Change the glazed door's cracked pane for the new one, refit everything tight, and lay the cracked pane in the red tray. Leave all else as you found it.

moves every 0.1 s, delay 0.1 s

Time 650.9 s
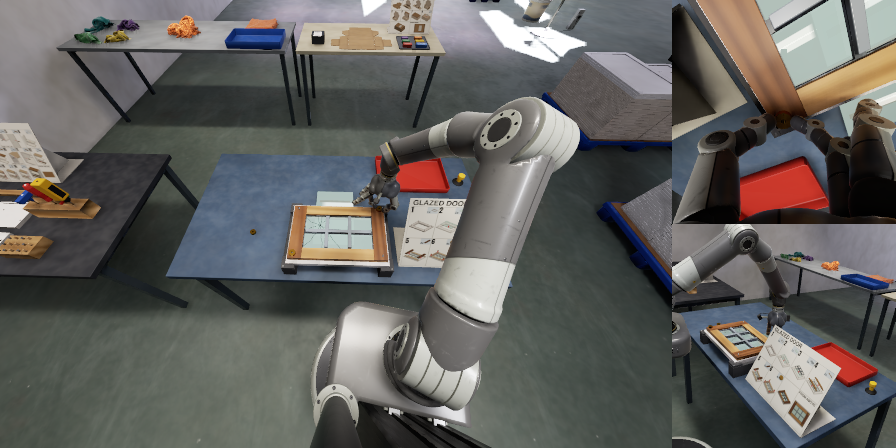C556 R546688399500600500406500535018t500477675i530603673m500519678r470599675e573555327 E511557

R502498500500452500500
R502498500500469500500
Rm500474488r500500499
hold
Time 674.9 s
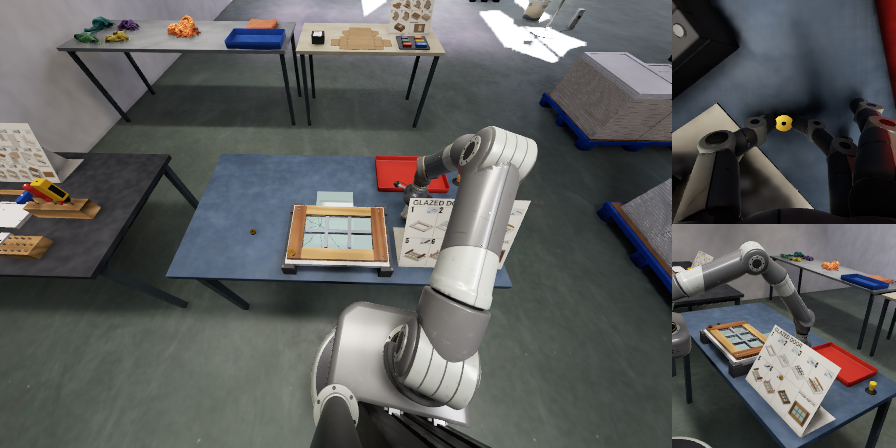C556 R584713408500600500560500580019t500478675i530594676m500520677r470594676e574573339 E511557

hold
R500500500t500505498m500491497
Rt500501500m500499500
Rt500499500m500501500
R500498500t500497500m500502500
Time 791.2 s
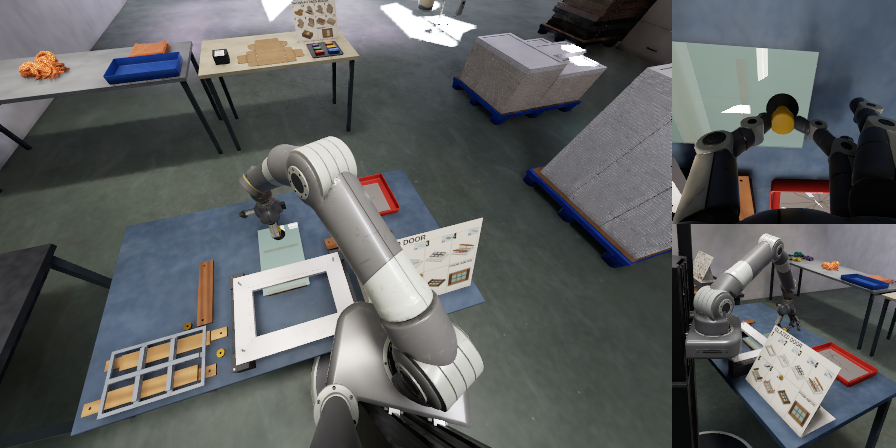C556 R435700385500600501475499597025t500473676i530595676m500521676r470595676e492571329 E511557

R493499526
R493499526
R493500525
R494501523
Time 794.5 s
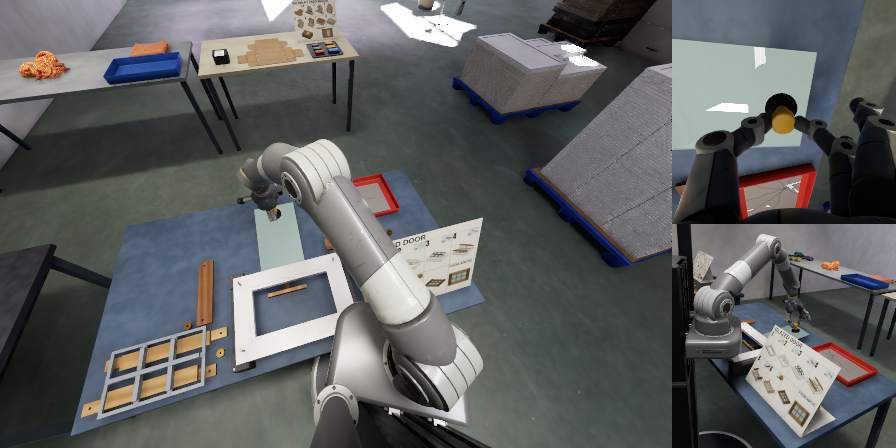C556 R431693403496598518475482595025t500473676i530595676m500521676r470595676e490573328 E511557

R499490503486500497500m500455474
R499492502490500498500t500535484m500457476
R499494500494500499500
hold
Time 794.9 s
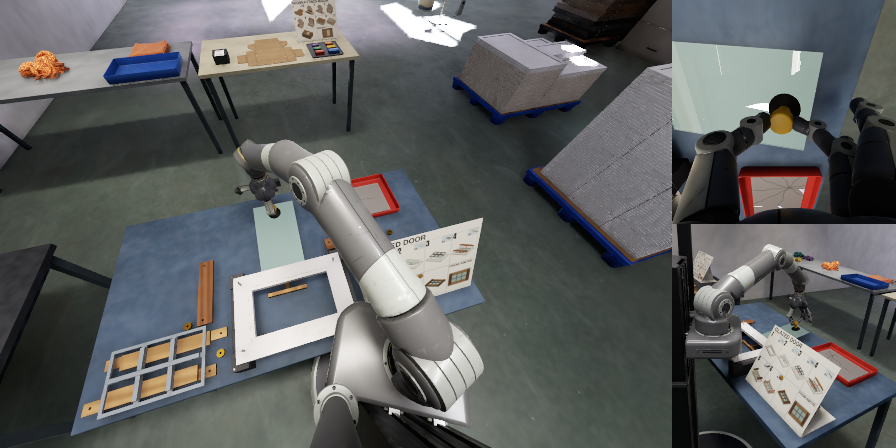C556 R430691403500600503474497597025t500471677i530595676m500519675r470595676e490581333 E511557

hold
R502490503
R503484508500500500500t500536483m500458478
R503480511500499500500
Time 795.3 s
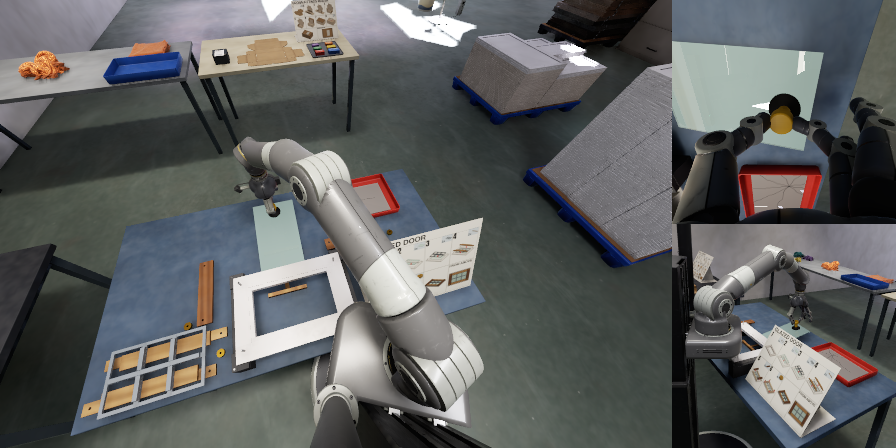C556 R431687405499600503474496597025t500471677i530595676m500519675r470595676e491581333 E511557

R503480511500499500500
R504483513500499500500
R505488516500499500500
R506493519501500500500
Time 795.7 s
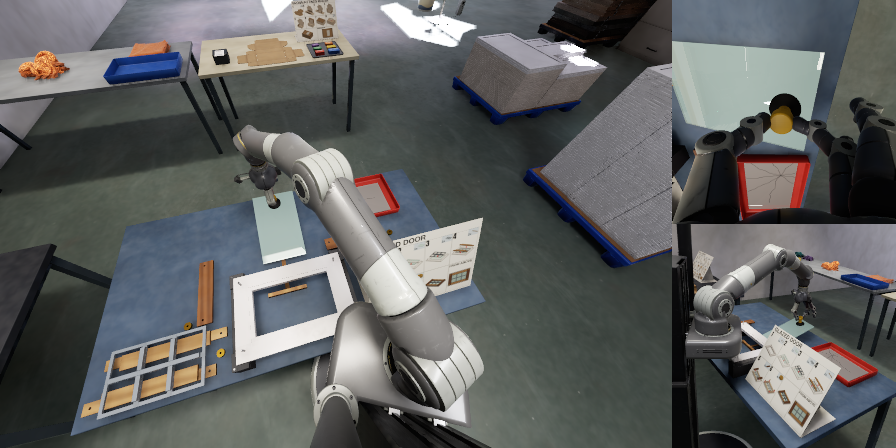C556 R432681412499600505473494596025t500471677i530595676m500519675r470595676e492581334 E511557

R505496520501500500500
R505499520501500500500
R506501519501500501500t500537482m500459479
R505506514
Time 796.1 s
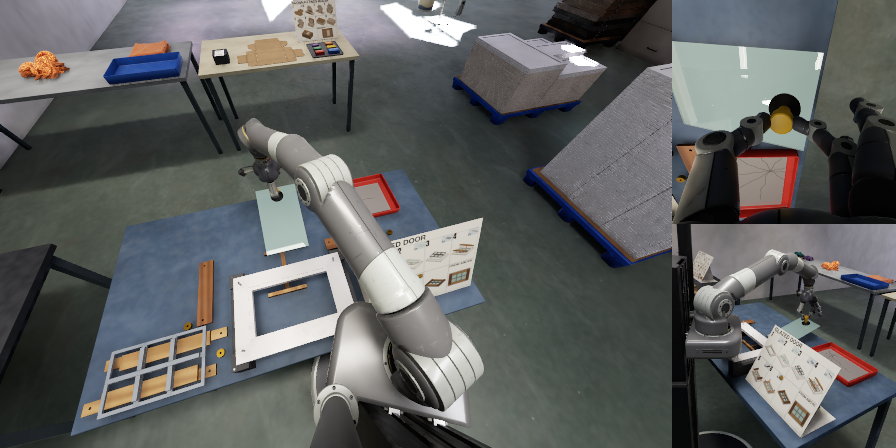C556 R435681421498600509473491596025t500472677i530595676m500520675r470595676e492588337 E511557

R503511509500500500500
R501515503
R500515500
R500516499
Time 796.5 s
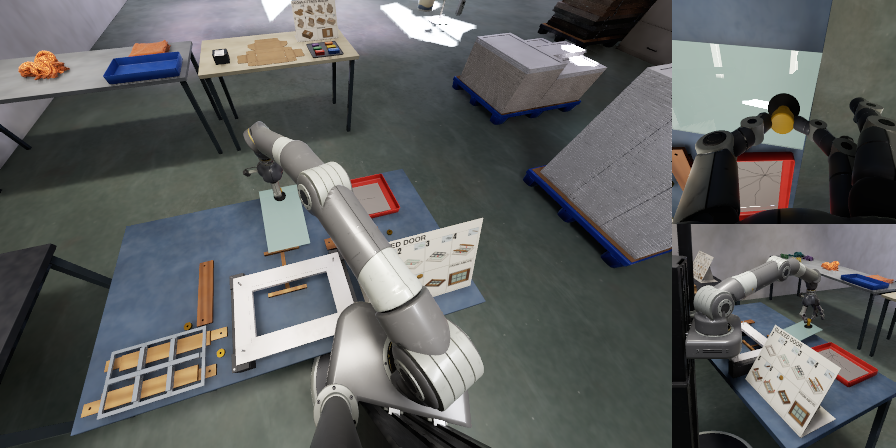C556 R435687423498600509473491596025t500473676i530595676m500521676r470595676e492594339 E511557

R500516499t500534483m500456477
R500516499
R500515500
R501516499t500533484m500454475
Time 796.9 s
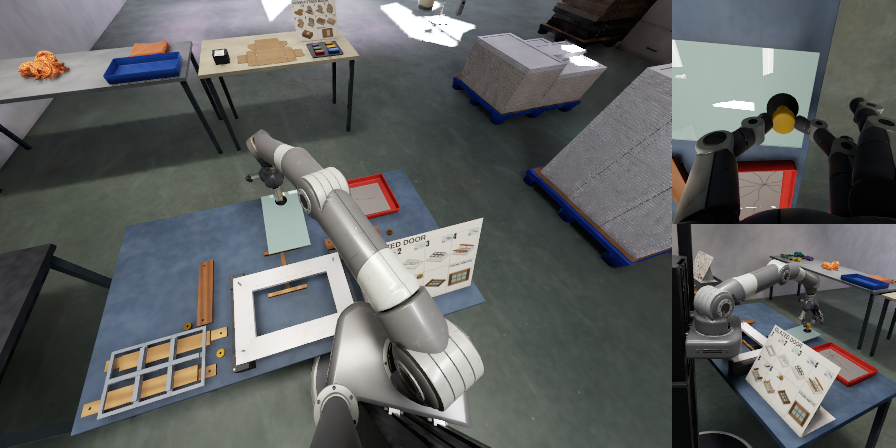C556 R435695423498600509473491596025t500475675i530595676m500523677r470595676e491599340 E511557

R500515499
R500513499
R500509500
R500507500t500531485m500452473
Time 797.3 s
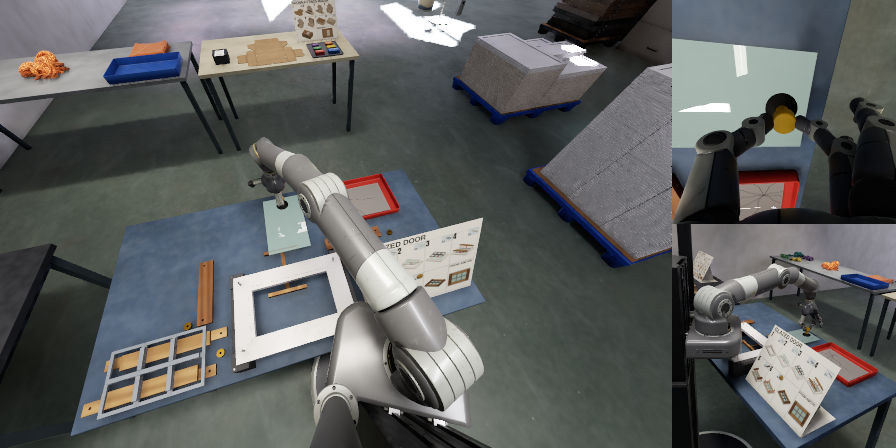C556 R435702423498600508473492596025t500475675i530595676m500523678r470595676e491603340 E511557

R501506500
R501504498
R502503495
hold
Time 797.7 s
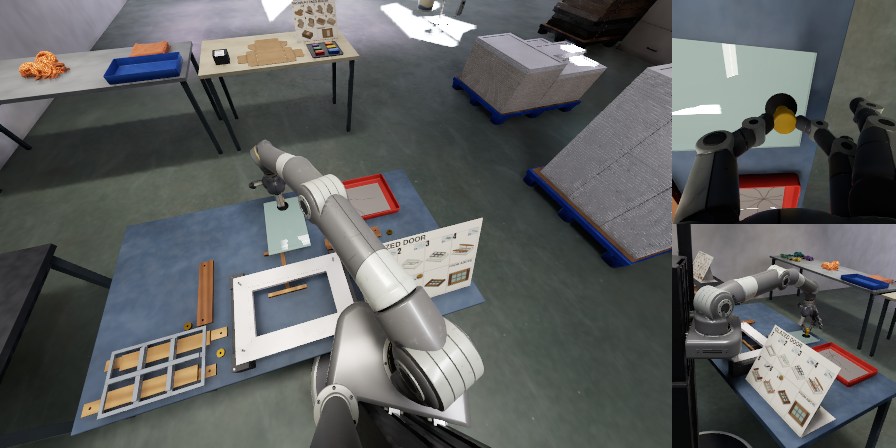C556 R435703423498600509473491596025t500476674i530595676m500524678r470595676e491603340 E511557

hold
hold
hold
R501505496505500501500
R502506493510500503500
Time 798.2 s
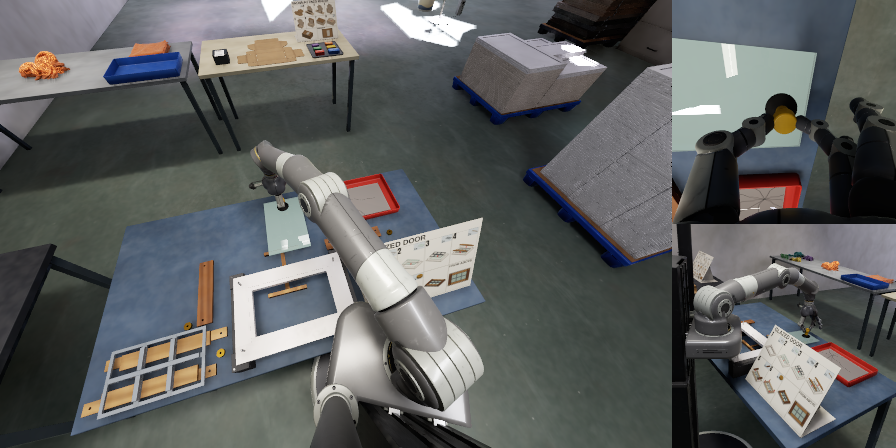C556 R435703422497599512473488596025t500477674i530595676m500524678r470595676e491598340 E511557

R503507491512500503500t500529487m500451472
R504509489514500504500
R504510487515500505500t500525489m500448470
R504510486515500505500t500522491m500446469
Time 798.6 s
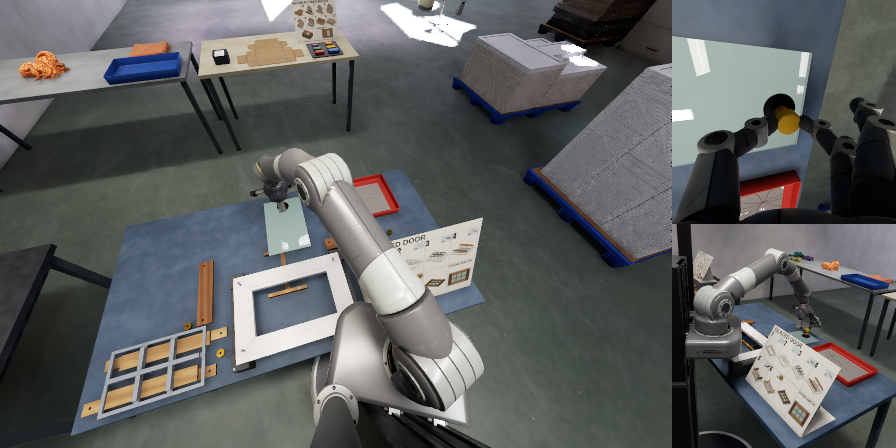C556 R436704420491594533474466590024t500483671i530595676m500530680r470595676e491581334 E511557

R504510487516500504500
R504511487515500504500t500517494m500442467
R504510488514500504500
R504509490511500503500t500517494
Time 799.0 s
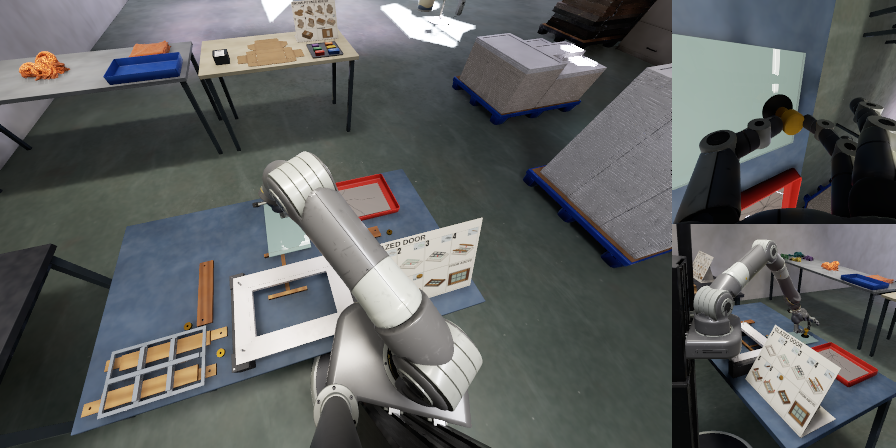C556 R436705417485584552477446581024t500488668i530595676m500535682r470595676e478575321 E511557

R503506493508501502500
R503502496
R502498498
R502494498502500500500
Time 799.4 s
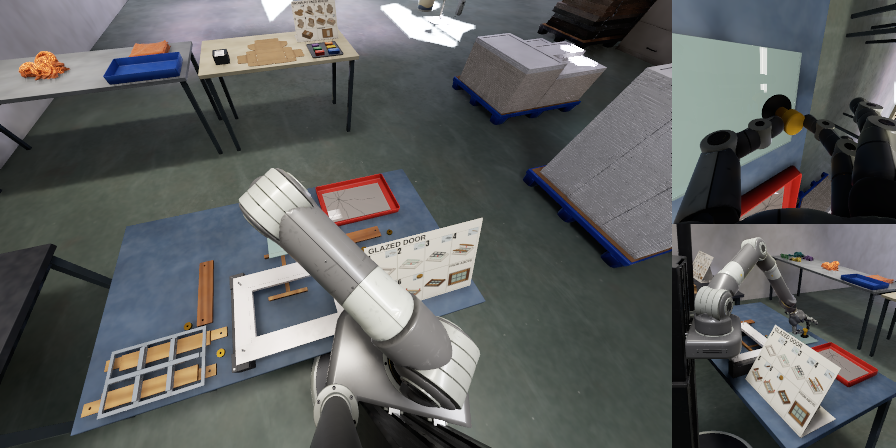C556 R437705415484581557478441578025t500487669i530595676m500535682r470595676e473575314 E511557

R501488499
R500481499
R501480499501500500500
R501485500496500499500t500520491m500441466
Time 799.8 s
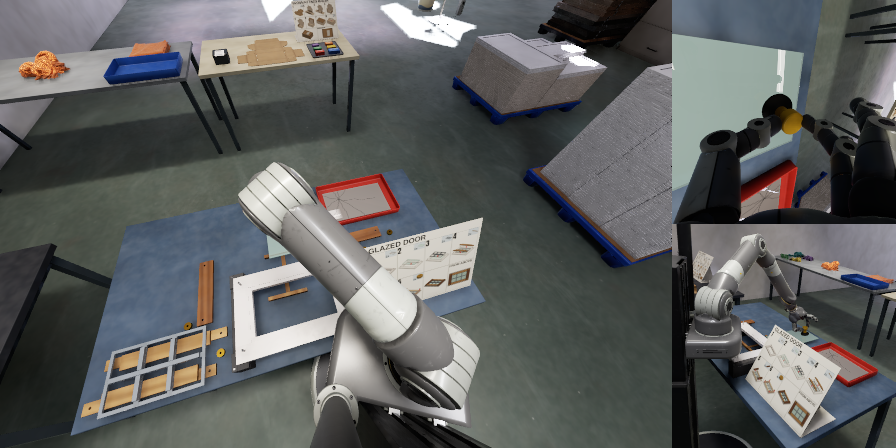C556 R437698414484581556478441578025t500484671i530595676m500532682r470595676e476570313 E511557

R500490501491500497500m500443467
R501491503489500496500
R500490501486500496500t500523489m500446470
R500488500483500495500t500525487m500447472e523509525
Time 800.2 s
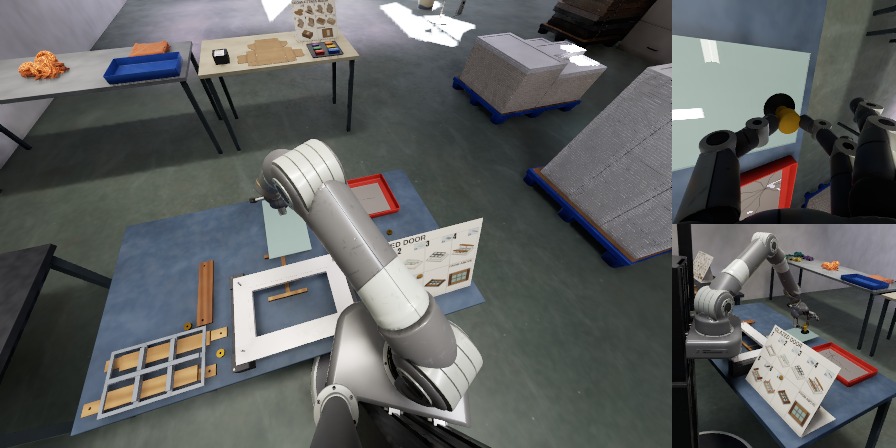C556 R438694414490591541475458587025t500481673i530595676m500528680r470595676e490568325 E511557

R501488501481500495500t500528485m500449473e509517519
R499490499480500495500t500530484m500451475e502525517
R498490498481500495500
R500491499484500496500t500533482m500455477
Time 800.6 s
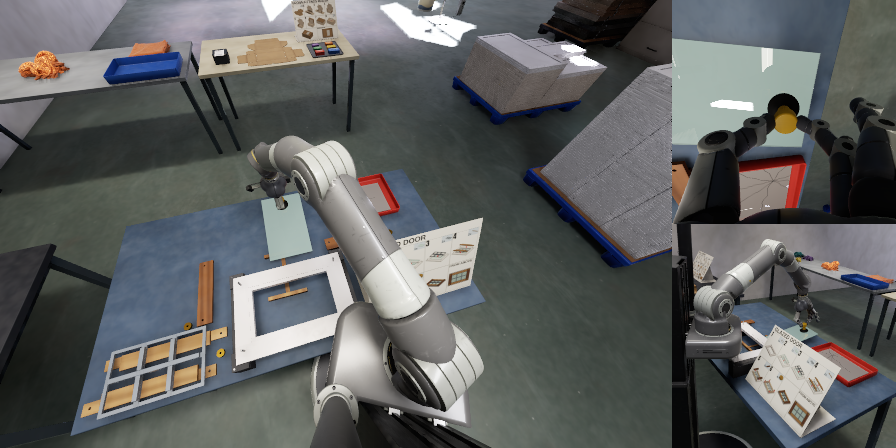C556 R438690413497599513473486595025t500477675i530595676m500525678r470595676e492578333 E511557

R501492500487500497500
R500495499492500498500m500456479
hold
hold
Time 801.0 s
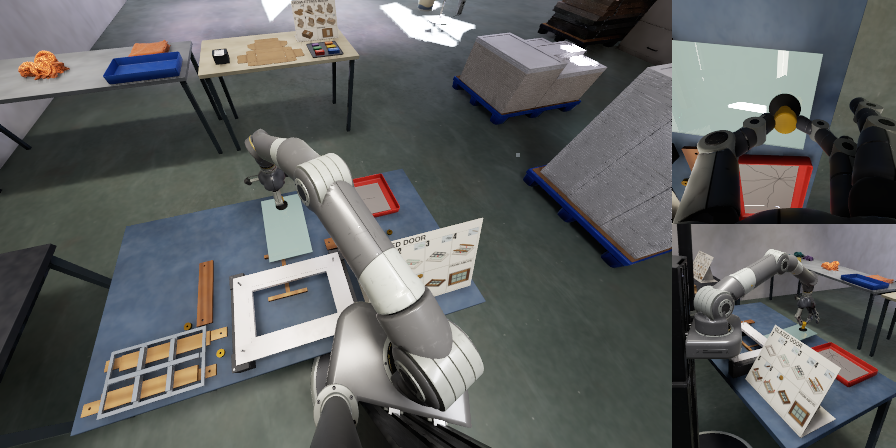C556 R438689413500600502472498596025t500477675i530595676m500525677r470595676e492585336 E511557

hold
Rt500534480m500457480
hold
hold
R500491497t500535480m500457481
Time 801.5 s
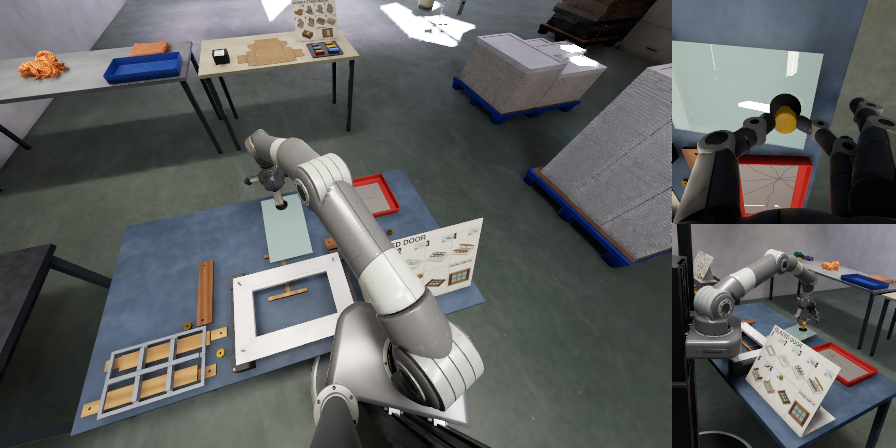C556 R438689413500600503473497596025t500477675i530595676m500525677r470595676e492585336 E511557

R499483495
R498475493
R498475492t500531482m500452478
R497474491m500450476
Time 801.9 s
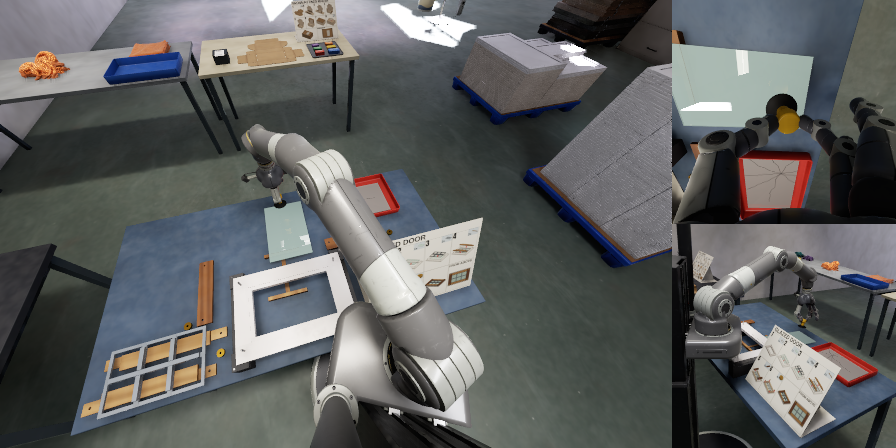C556 R437681411500600502473498596024t500482672i530595676m500529681r470595676e492579334 E511557

R496474489
R495475485
R496478482499499500500
R496483480499495500500
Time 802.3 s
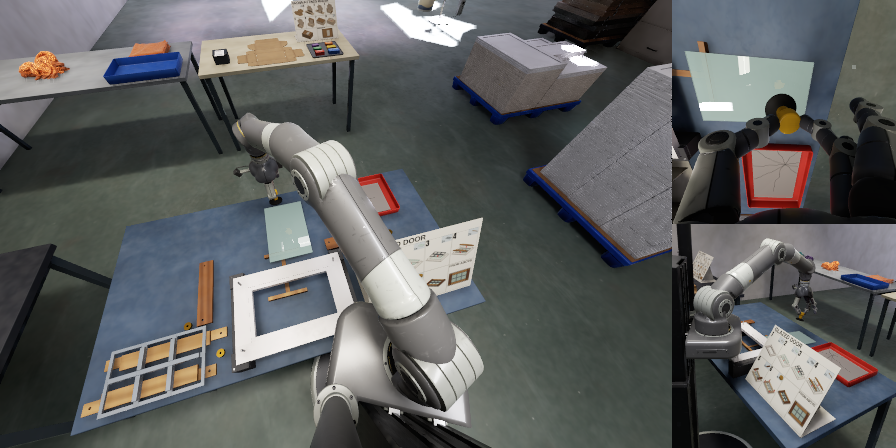C556 R435670405500600502472498596024t500483671i530595676m500530681r470595676e493570329 E511557

R496489480499489499500
R496492475500485499500
R495494469500483500500
R495494464500483500500
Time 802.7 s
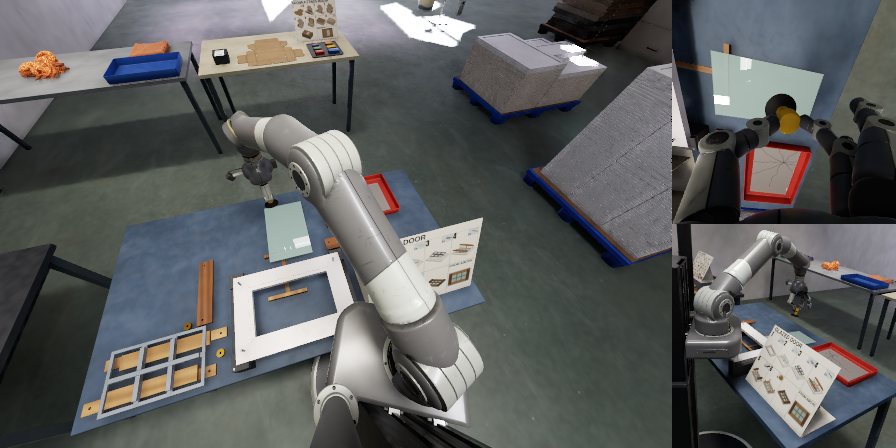C556 R433665395500600501455499589024t500483671i530595676m500530681r470595676e494561323 E511557

R495495462500483500500
R494496462499482499500
R495496462499482499500
R495496462500483500500
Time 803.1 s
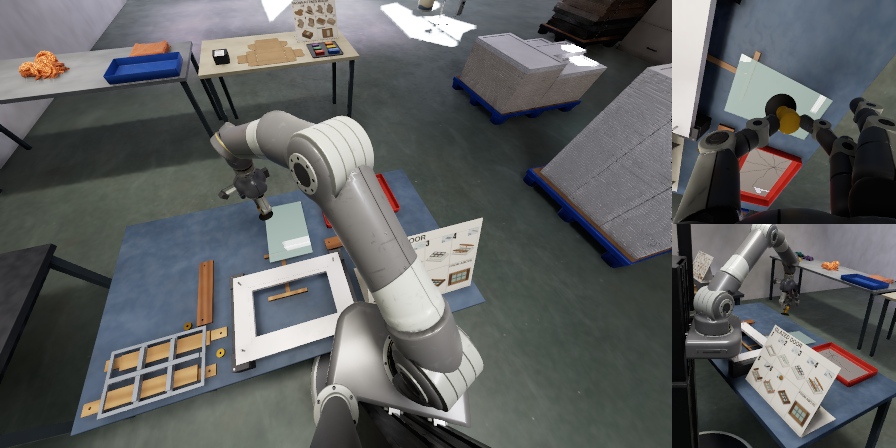C556 R430663378500600501432499574024t500483671i530595676m500530681r470595676e497552316 E511557

R496496461500483500500
R498497461499482499500t500529482m500450476
R498498461499482499500
R500498461500483500500
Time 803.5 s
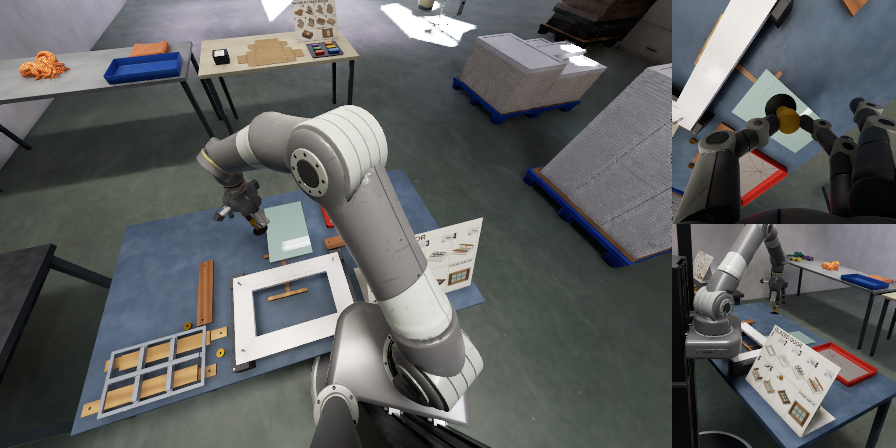C556 R428662361500600501415499552024t500483671i530595676m500530681r470595676e499545309 E511557

R501498459500483500500
R503499456499483499500
R505500455499483499500
R506500454500483500500
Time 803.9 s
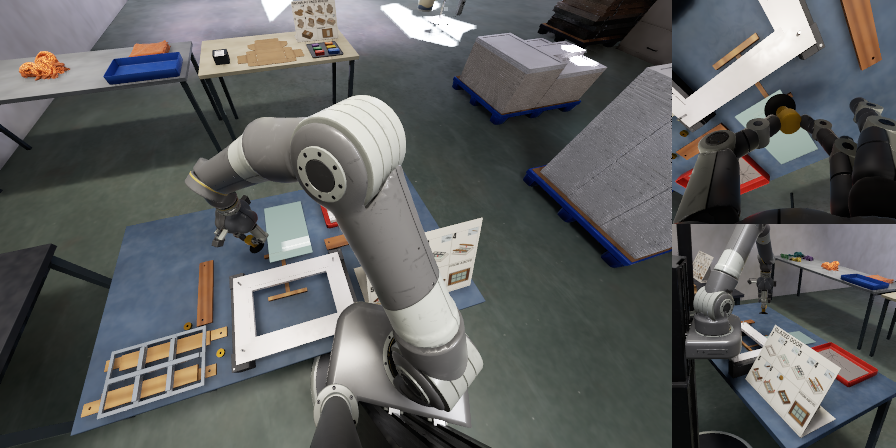C556 R428662342500600501404499527023t500484670i530595676m500531681r470595676e502538301 E511557

R508501454500483500500
R509502455499483499500
R509502455499483499500
R510502455500483500500
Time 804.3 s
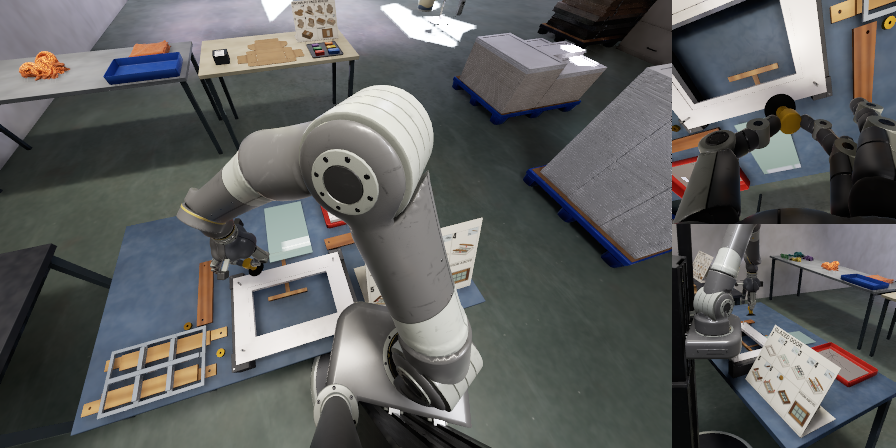C556 R431662321500600501400500501023t500484670i530595676m500531681r470595676e506533293 E511557

R510502456500484500500
R508501462499486499500
R506502471499488499500
R504505480499492500500
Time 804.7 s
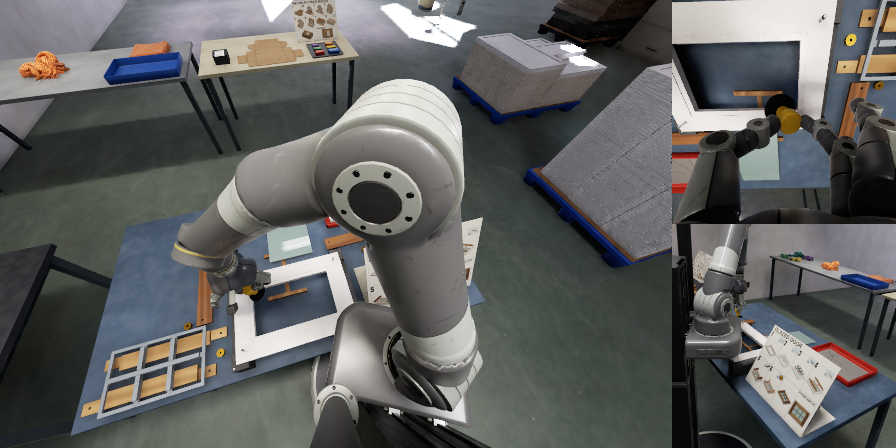C556 R435663303500600501403500477023t500484670i530595676m500531681r470595676e509529288 E511557

R503507488500496500500
R502511494
R500515498499500500500
R500516499
